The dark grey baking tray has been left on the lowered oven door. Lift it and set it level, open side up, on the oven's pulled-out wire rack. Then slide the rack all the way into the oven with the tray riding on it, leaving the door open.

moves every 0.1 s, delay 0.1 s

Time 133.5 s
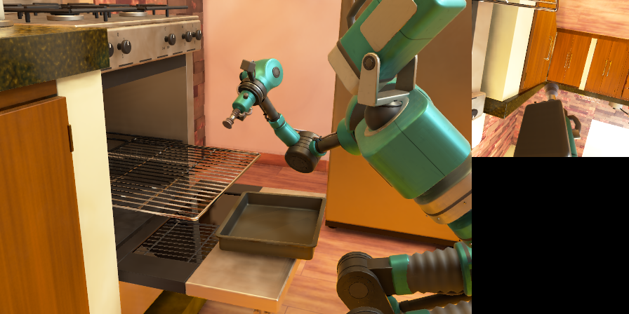C519 R493568501450553432586542469040e547602557

hold
R503505502502501499500
R508514506505502498500
R514524510509504496500
R518533514513505494500
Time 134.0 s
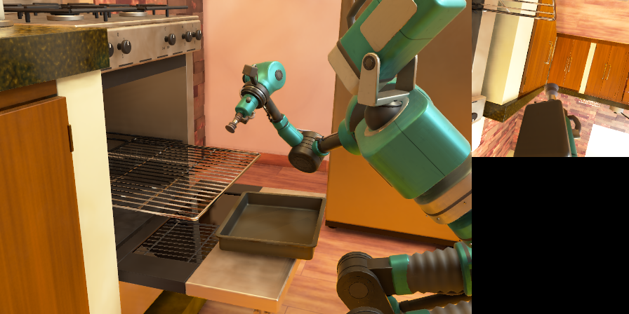C519 R496574504449559438586541469040e552602560

R521538516515506493500
R523540517516506493500
R523540517516506493500e534499511
R523541517516506493500e533498509
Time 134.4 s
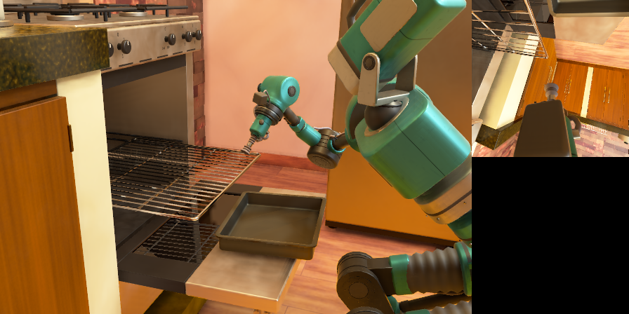C519 R506591511451577459587540471040e567602566

R523541517516506493500e533495509
R523541517516506492500e532493508
R523541517516506492500e529492506
R523541517516506493500
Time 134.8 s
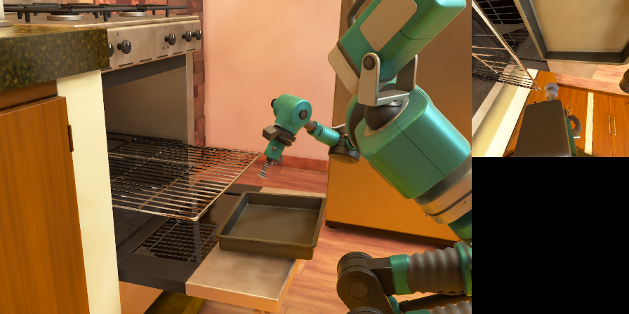C519 R515607518457588480588537472040e578600569

R523540517516507493500
R522538517515506493500
R519533514513505494500
R515525511511504495500
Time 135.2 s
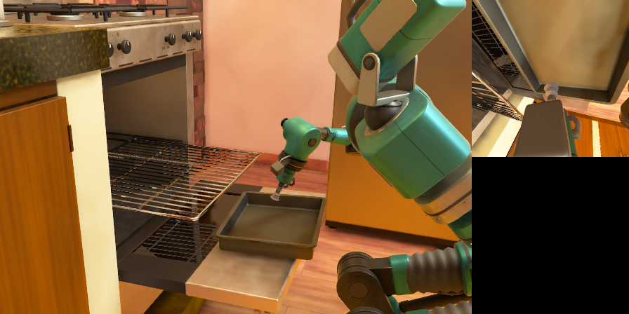C519 R525626526466594508590535472040e590596571

R509515507507503497500
hold
R501501500
hold
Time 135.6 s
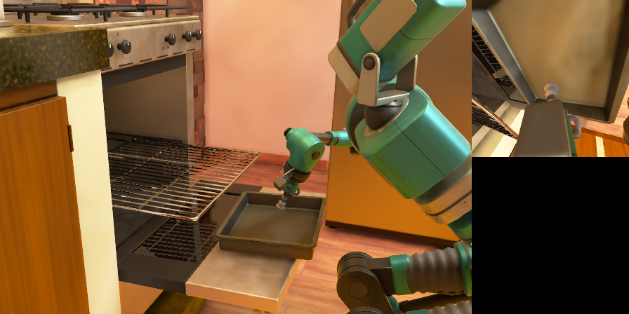C519 R528630528469594514590534472040e591596571

hold
R499505501499500498500
R497514503498500495500
R496523504496500492500
R495529505495500490460
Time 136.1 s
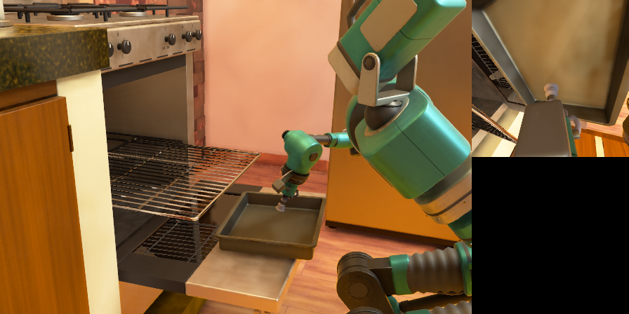C519 R527635529474596512591529471040e591598570

R494529506496500492500
R494524505498500495500
R494518503
R495512502
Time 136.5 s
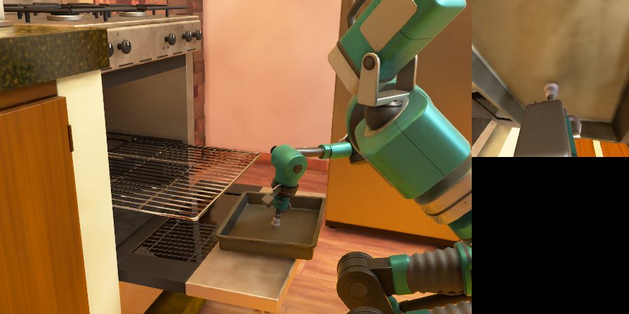C519 R524646531484598508594517470000e590603567

R497507501500500500500
R499503501
hold
hold
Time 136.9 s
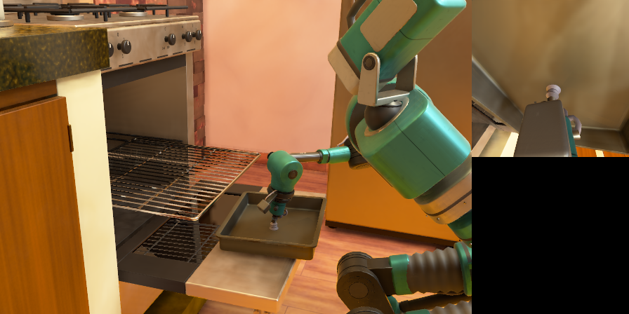C519 R523649531484599507594517470000e589604566

R503492499e503500500
R508483498501501501500e504493504
R516472498501502502500e507481510
R522462498500502502500e511471514
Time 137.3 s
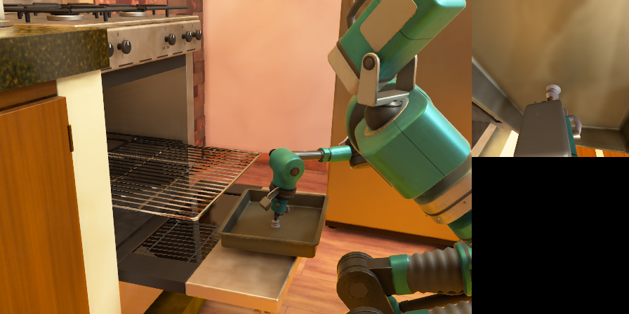C519 R525645531484598508594518469000e590603567

R521455498501502501500
R515450500501503501500
R508449502501503502500e495464514
R503450502501502502500e491462513
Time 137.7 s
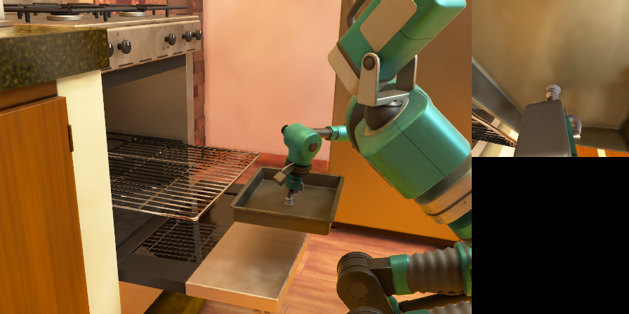C519 R533627530482598509592520465000e593590573

R501458502501502501500e491471509
R500470502501502501500e494483505
R500484501e498491503
R500494500
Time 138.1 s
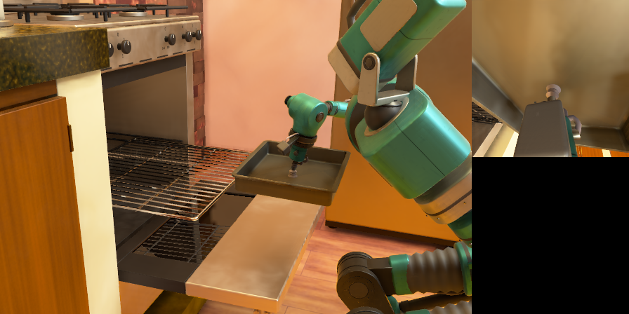C519 R534608531480597511590523463000e590577577

hold
hold
R490499503500500501500
R479499507e489491503
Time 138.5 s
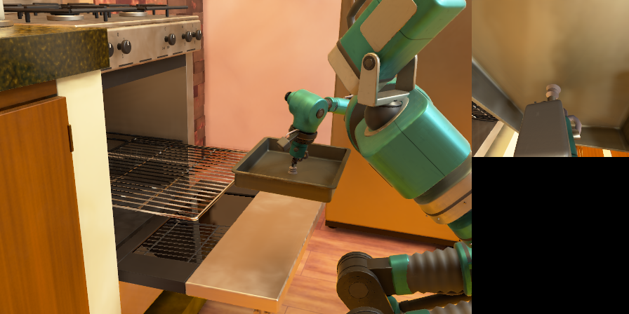C519 R534608531480597511590523463000e589576577

R470498510501500502500e481517499
R462499511501500503500e473534494
R457499512501500503500e469530492
R454499514501500503500e469519493
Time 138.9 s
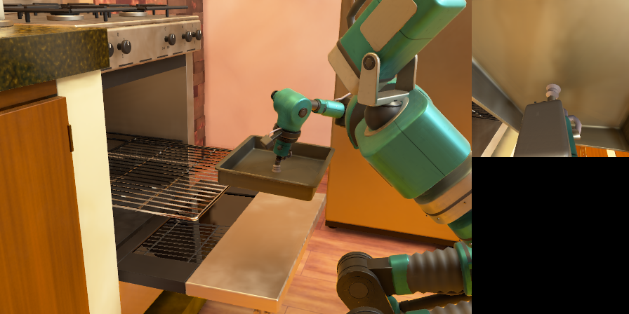C519 R522608535478597512589525463000e581581577

R452498515501500503500e469511493
R452498514501501503500e469510491
R453499514501501501500e467510489
R453499515500500499500e466502489
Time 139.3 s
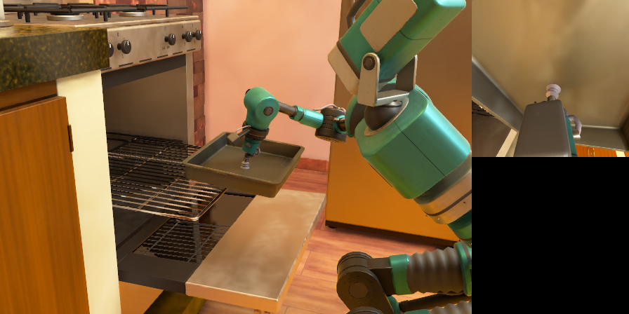C519 R501608541475596513589528463000e567587573

R453498515499500498500e465498488
R452498515499500498500e463498485
R452499515499500498500
R454499515499501498500
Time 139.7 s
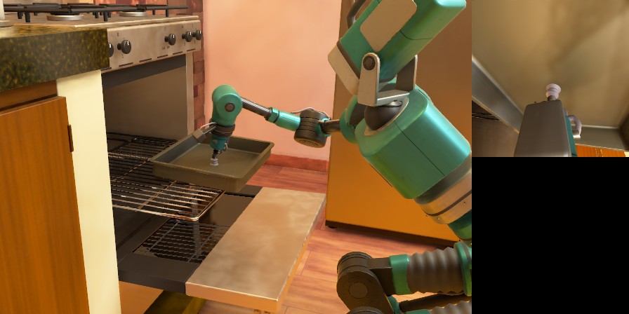C519 R480608548479597511590524463000e551588567

R457503514499501498500
R461509512499500498500
R474514508
R488516504
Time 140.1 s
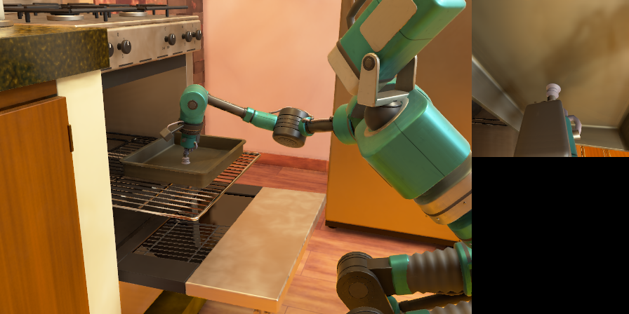C519 R460610554484598509591519463000e535584558

R496513502
R499508500500500500530
R500503500
R500501500
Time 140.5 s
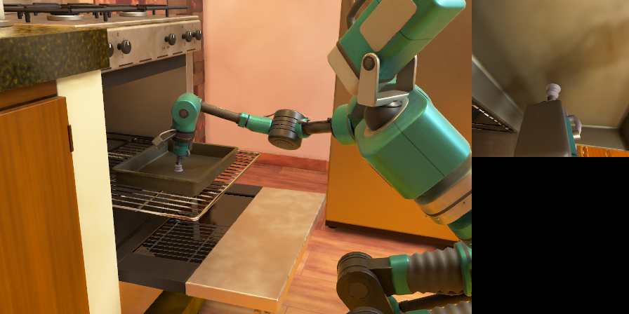C519 R457615555483598509591519462000e533585555

hold
hold
hold
R502491499501500503500
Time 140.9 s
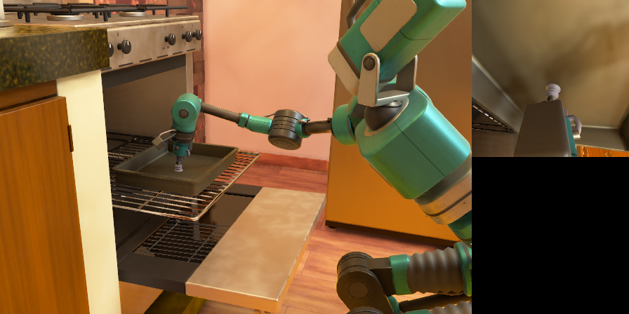C519 R457615555483598509591519462040e533585555

R505481498502500506500
R510471496503500509500
R516465493504500511500
R526469488504500513500
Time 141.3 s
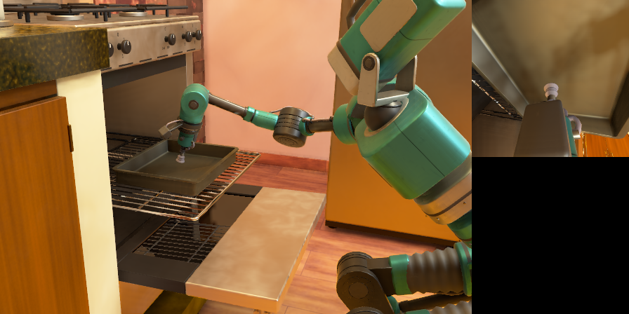C519 R460606553473595513588530464040e537585559

R534478483505499513500
R539488479505499513500e536506518
R542496478504499513500
R543500478504500513500
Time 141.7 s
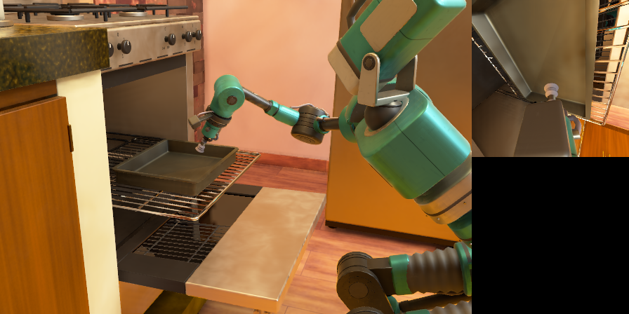C519 R476597545453586520580551468040e551585568

R542503477504500513500
R540510478504499513500
R536518481504499513500
R525530487504500513500
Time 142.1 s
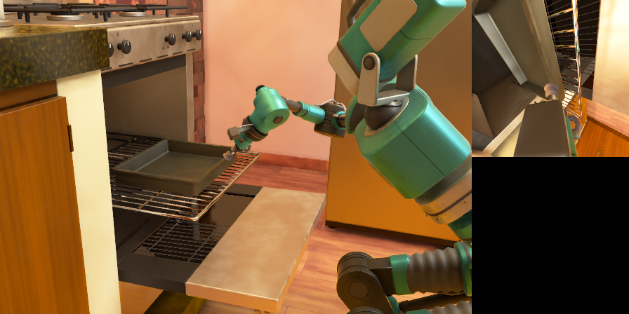C519 R494600536436573525568568472040e568583574

R514539493504500513500
R507536497503499511500
R503528499503499508500
R501516499
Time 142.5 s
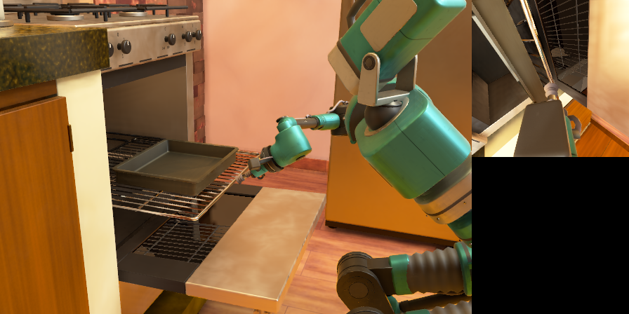C519 R500615533424559528554581477040e578583576

hold
hold
hold
R493500503
R486500505
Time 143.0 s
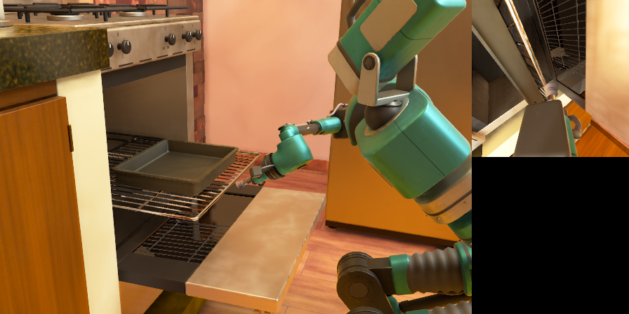C519 R500618533423557528553582478040e578585575

R484500506
R485500506
R484499506
R481500507
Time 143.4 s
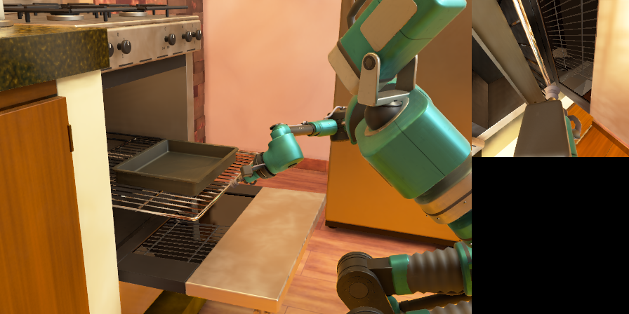C519 R493618535423558528553582478040e576588574

R476500509
R471500511
R463500514
R457500516
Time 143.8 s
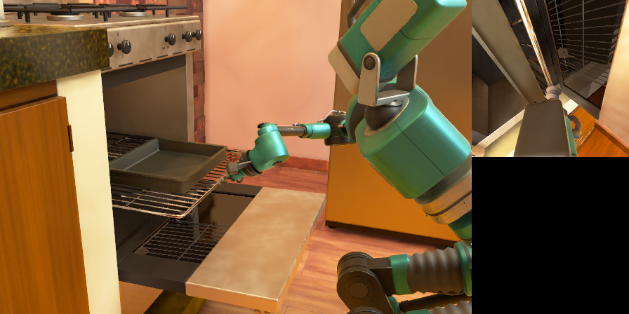C519 R484617538423558528553582478040e572591573

R454500517
R454500517e472507489
R454500518
R453500518
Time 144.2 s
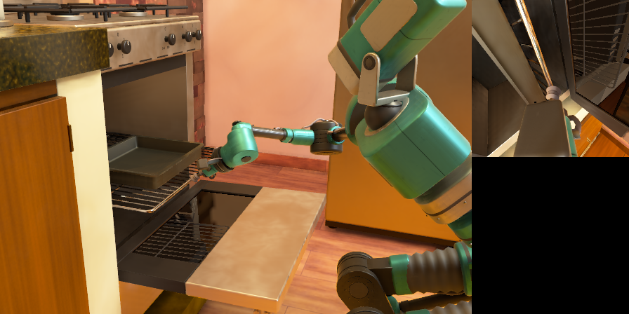C519 R465617545423558528553582478040e561595568

R454501518
R455500517
R456500517
R459500516
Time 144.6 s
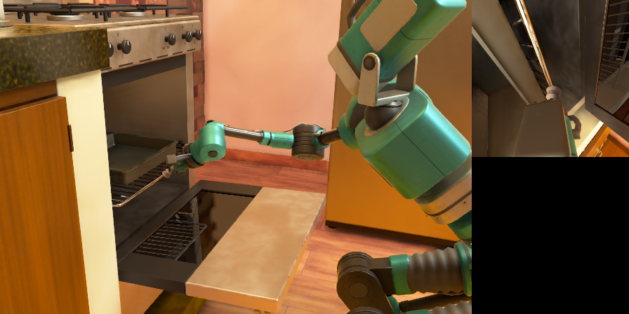C519 R445617553423558528553582478040e547597561

R466501513
R473501510
R480501508
R486501506
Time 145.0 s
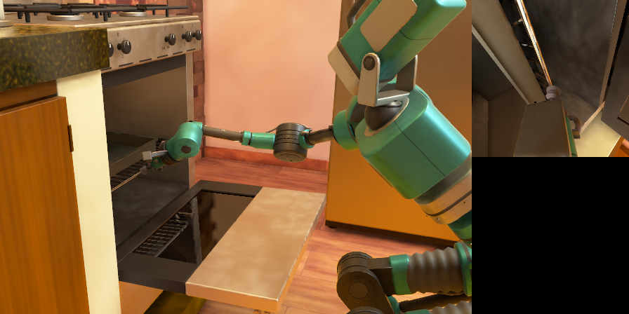C519 R429617559423558528553582478040e533593552

R492499504
hold
hold
R501499500
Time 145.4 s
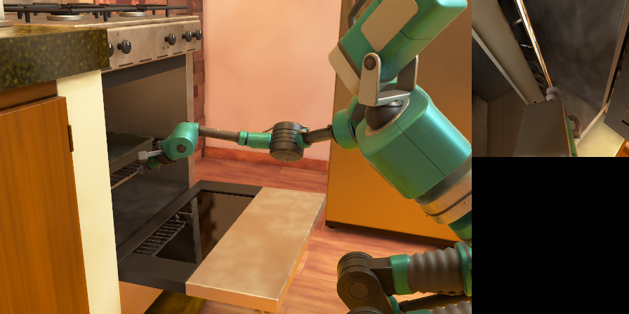C519 R428618559424558528554581478040e533593552

R511498496499500500500
R525497491499500498500
R535496488499500497500
R539491486499500497500
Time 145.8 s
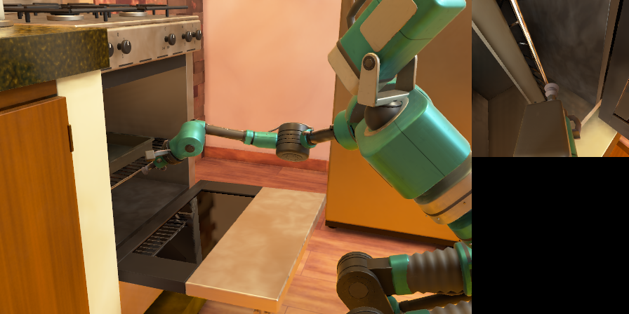C519 R435616556424559528554581477040e538594555

R539489485499500496500
R537488486499501496500
R535489488498501497500
R528491490498500498500
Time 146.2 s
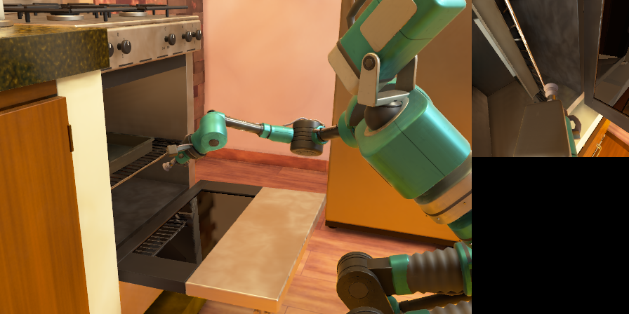C519 R451611550427562527557578476040e549593563

R520494493499500498500
R512497496500500498500
hold
hold
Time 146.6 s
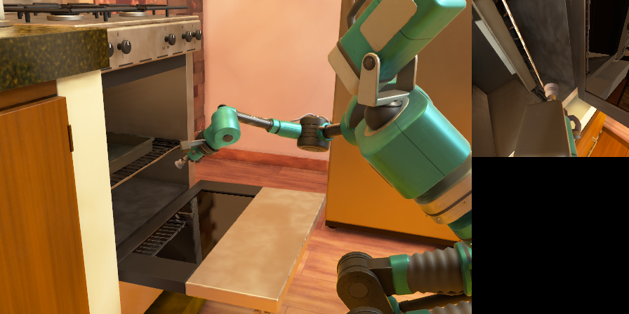C519 R459609548428564527559577475040e554592567

hold
hold
hold
hold
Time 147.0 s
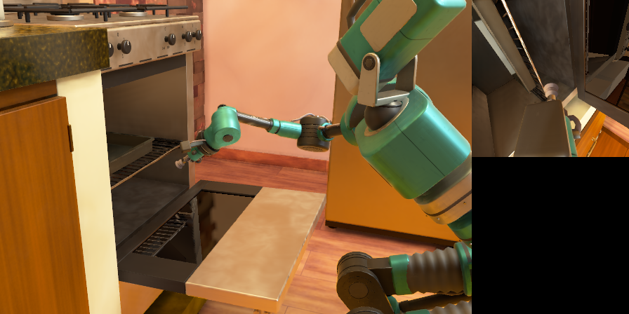C519 R459609548428564527559577475040e554592567

hold
hold
hold
hold
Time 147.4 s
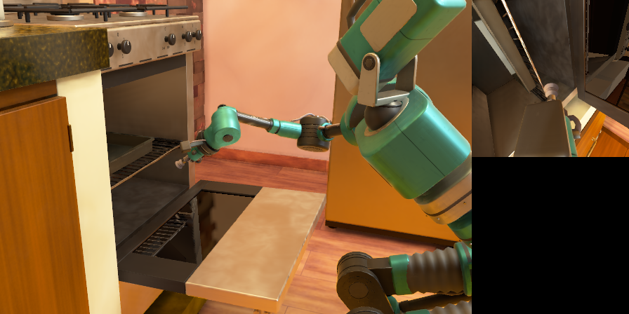C519 R459609548428564526559577475040e554592567

done
